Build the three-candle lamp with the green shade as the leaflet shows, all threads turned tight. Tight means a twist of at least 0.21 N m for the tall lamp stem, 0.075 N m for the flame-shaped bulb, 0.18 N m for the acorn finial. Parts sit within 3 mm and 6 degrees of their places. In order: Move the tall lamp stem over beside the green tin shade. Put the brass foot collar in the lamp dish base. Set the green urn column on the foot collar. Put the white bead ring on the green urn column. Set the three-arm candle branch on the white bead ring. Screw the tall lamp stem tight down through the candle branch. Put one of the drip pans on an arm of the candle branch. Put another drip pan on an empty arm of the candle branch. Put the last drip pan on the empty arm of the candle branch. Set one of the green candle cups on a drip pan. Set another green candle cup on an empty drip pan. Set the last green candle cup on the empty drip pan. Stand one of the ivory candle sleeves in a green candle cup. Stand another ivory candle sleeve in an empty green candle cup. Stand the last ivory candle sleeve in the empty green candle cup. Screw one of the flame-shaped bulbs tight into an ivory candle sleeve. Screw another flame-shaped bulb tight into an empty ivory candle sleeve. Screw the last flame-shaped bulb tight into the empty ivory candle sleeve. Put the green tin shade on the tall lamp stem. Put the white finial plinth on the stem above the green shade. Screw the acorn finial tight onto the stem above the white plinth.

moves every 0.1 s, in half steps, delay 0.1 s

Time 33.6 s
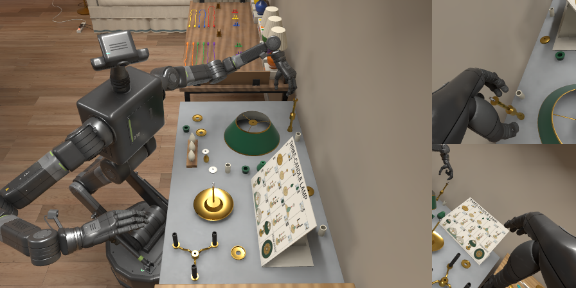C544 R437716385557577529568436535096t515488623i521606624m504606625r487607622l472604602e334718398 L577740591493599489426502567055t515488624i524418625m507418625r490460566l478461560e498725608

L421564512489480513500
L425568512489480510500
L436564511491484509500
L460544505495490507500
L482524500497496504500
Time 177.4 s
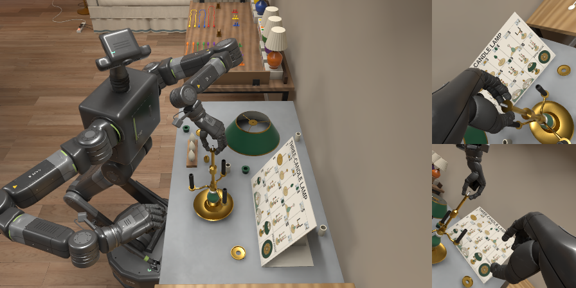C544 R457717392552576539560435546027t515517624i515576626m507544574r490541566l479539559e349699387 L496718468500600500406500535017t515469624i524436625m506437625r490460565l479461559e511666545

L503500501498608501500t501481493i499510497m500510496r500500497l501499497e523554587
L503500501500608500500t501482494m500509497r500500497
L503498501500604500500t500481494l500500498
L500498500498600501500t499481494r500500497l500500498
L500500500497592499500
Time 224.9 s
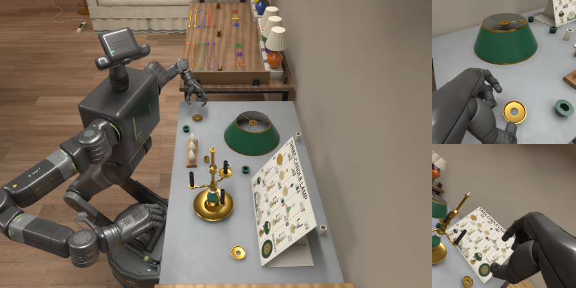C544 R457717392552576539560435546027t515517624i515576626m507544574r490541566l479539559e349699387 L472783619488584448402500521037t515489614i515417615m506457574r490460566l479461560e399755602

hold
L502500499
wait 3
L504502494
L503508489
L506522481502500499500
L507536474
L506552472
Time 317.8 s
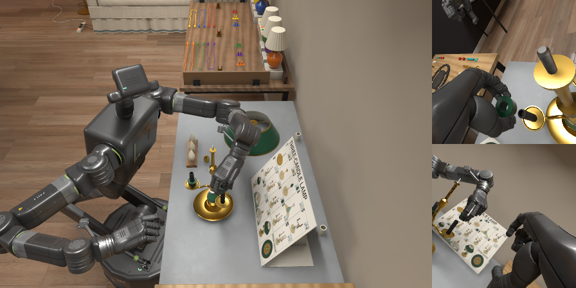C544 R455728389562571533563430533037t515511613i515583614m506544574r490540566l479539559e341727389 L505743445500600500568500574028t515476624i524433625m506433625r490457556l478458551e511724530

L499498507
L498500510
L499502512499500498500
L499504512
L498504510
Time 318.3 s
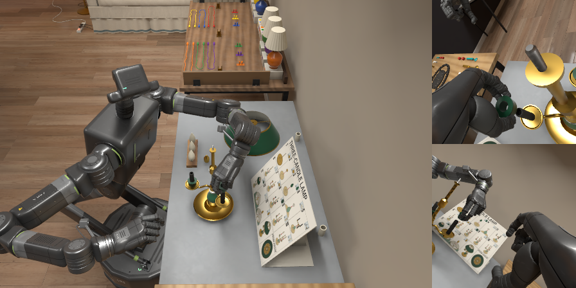C544 R455728389562571533563430533037t515511613i515583614m506544574r490540566l479539559e341727389 L505743446500600499568500574028t515476624i524433625m506433625r490457556l478458551e512724532

L498506510
L500506509499502498500
L499506507
L499506507499500498500
L499508507
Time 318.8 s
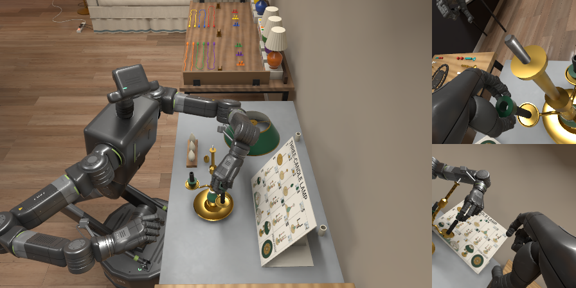C544 R455728389562571533563430533037t515511613i515583614m506544574r490540566l479539559e341727389 L505745448501600499568500573028t515476624i524433625m506433625r490457556l478458551e512726534

L498506505
L499504503
L499502503
L499502503
L499502503
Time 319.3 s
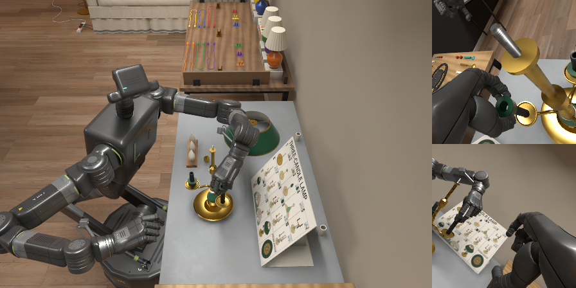C544 R455728389562571533563430533037t515511613i515583614m506544574r490540566l479539559e341727389 L506747448502600499568500573028t515476624i524433625m506433625r490457556l478458551e513727535

hold
L498500501
L498502501
L499502503
L499502503
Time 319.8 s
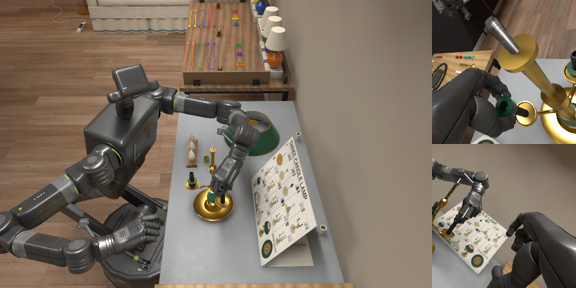C544 R455728389562571533563430533037t515511613i515583614m506544574r490540566l479539559e341727389 L505748448501600499568500573028t515476624i524433625m506433625r490457556l478458551e513728535

L499502503
L499504503
L499504503
L499504503e501496502
hold
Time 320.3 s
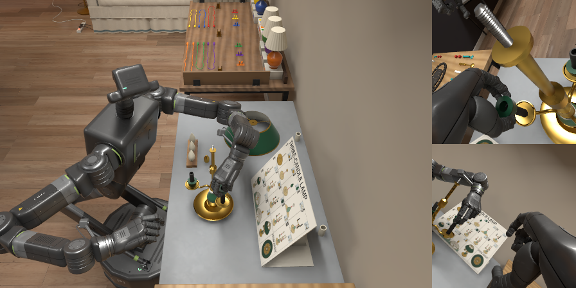C544 R455728389562571533563430533037t515511613i515583614m506544574r490540566l479539559e341727389 L506750448501600499568500573028t515476624i524433625m506433625r490457556l478458551e513729535

hold
hold
hold
L498502501
L498510501
L497516504
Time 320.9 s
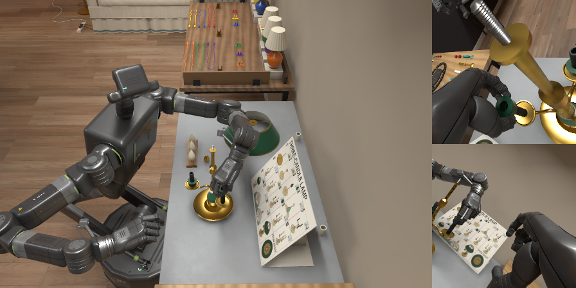C544 R455728389562571533563430533037t515511613i515583614m506544574r490540566l479539559e341727389 L506750448502600499568500573028t515476624i524433625m506433625r490457556l478458551e513728535

L499524503
L498530501
L498534501
L499532503
L497530504t500484496i498508498m501507497
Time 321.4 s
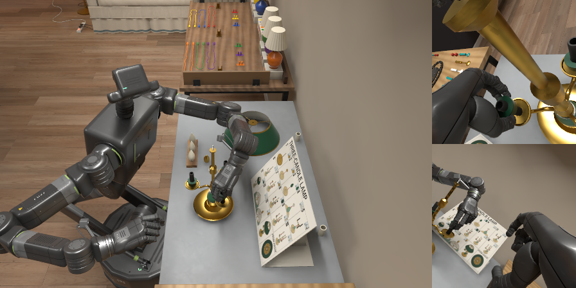C544 R455728389562571533563430533037t515511613i515583614m506544574r490540566l479539559e341727389 L505757448501600499568500573028t515476624i524434625m506433625r490457556l478458551e513733536

L497526504
L499520503
L499514503
L498506501
hold
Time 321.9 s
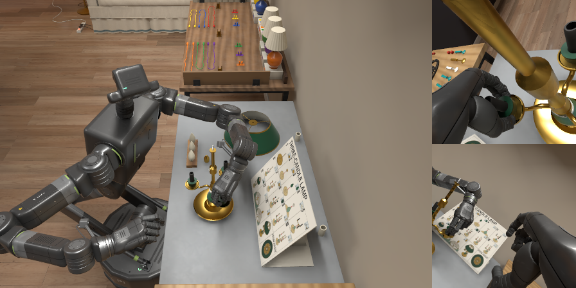C544 R455728389562571533563430533037t515511613i515583614m506544574r490540566l479539559e341727389 L505764448501600499568500573028t514476624i523433625m507433625r490457556l478458551e512737537

hold
L499500503t501488498i499506499m500506499
L499500503500502500500t500496500i500502500m500502500
Lt500501500i500499500m500499500
L499500503500500500500t500501500i500499500
L499500503500498500500t500501500i500498500m500498500
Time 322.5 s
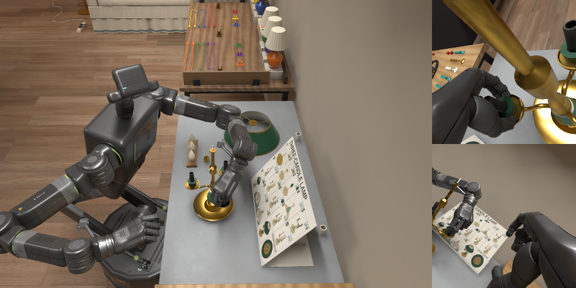C544 R455728389562571533563430533037t515511613i515583614m506544574r490540566l479539559e341727389 L505764448501600499569500573030t514477625i524433625m507432625r490457556l478458551e512737537

Lt500502500i500497500m500497500
Lt500504500i500496500m500496500
Lt500503500i500496500m500496500r500501501l500501501
Lt501501500i500497500r500501502l500500503
Li500498500r500502506l500501504
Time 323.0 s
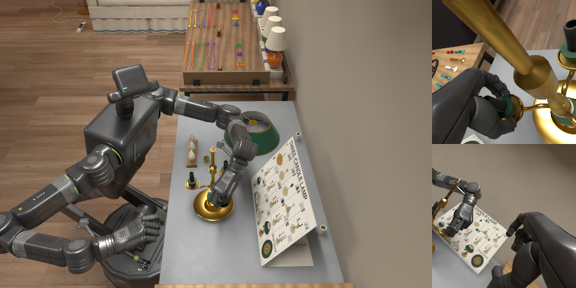C544 R455728389562571533563430533037t515511613i515583614m506544574r490540566l479539559e341727389 L505765448501600499568500573038t514481625i524428625m507427625r490457556l478458551e512737537

L499496503t501499500i500499500m499500500r500501504l501502506
L499492503r500503504
L499484503t500499500i500501500r500501505l500500502
L499470503l500500502
L498454501r500499503
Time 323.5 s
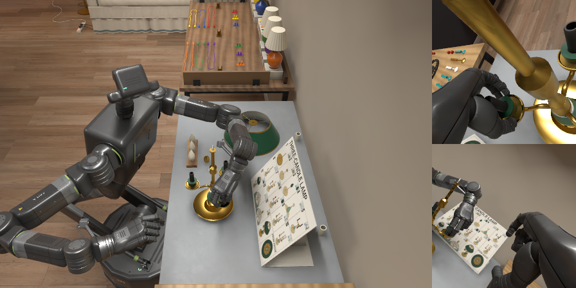C544 R455728389562571533563430533037t515511613i515583614m506544574r490540566l479539559e341727389 L505763448501600499568500573039t515480625i524426625m506426625r490461563l478460558e512737537

L498436501l501501502e502458490
L499424503
L500414504
L505414506
L516420510500498500500
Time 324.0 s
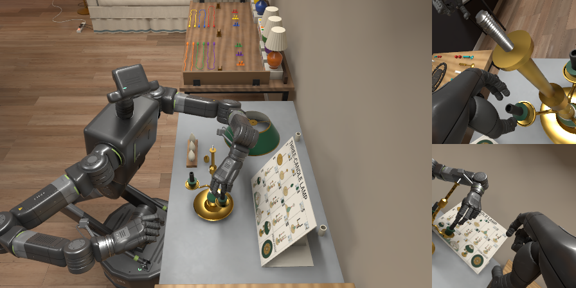C544 R455728389562571533563430533037t515511613i515583614m506544574r490540566l479539559e341727389 L505747448502600499568500574038t515480625i524427625m506426625r490460566l479461560e513727535

L537432519500496500500
L559446532500494500500
L578464543500492500500
L589482551500492500500e503476523
L590492557500492500500
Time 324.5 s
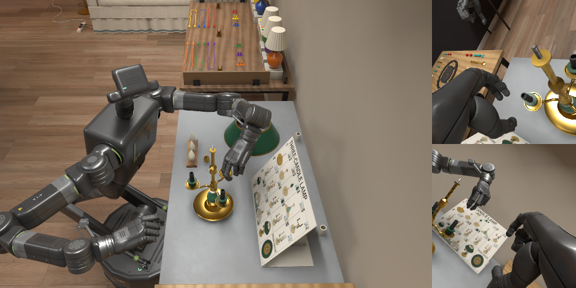C544 R455728389562571533563430533037t515511613i515583614m506544574r490540566l479539559e341727389 L517731454501600499565500576038t515480625i524427625m506426625r490460566l479461560e512717535

L587498559500490500500
L574508561500490500500
L560520564502488499500
L543536566502490499500
L530554568500490500500
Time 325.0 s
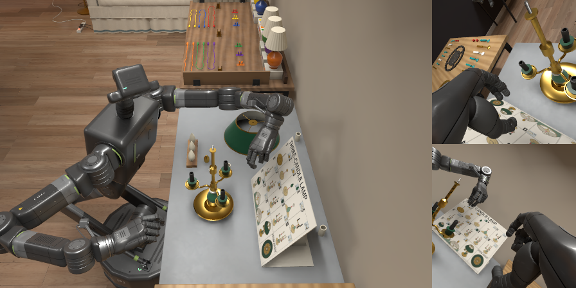C544 R455728389562571533563430533037t515511613i515583614m506544574r490540566l479539559e341727389 L538732469501600499558500582038t515480625i524427625m506426625r490460566l479461560e514716543

L513570570500490500500
L496578572500490500500e499556595
L479582574500490500500
L463586577500490500500
L449586580501490502500
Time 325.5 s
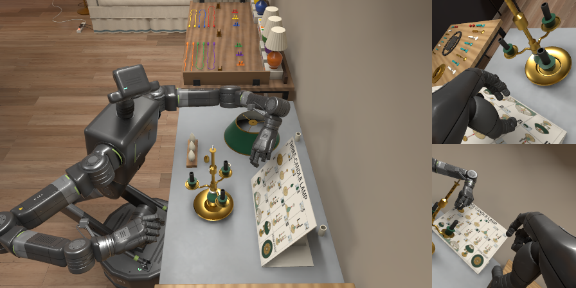C544 R455728389562571533563430533037t515511613i515583614m506544574r490540566l479539559e341727389 L541751487501600500550500587038t515480625i524427625m506426625r490460566l479461560e514730566

L437586582499490503500
L430582579498490501500
L428580578500490500500e440528607
L432568569501492502500e443512590
L444552553501494502500
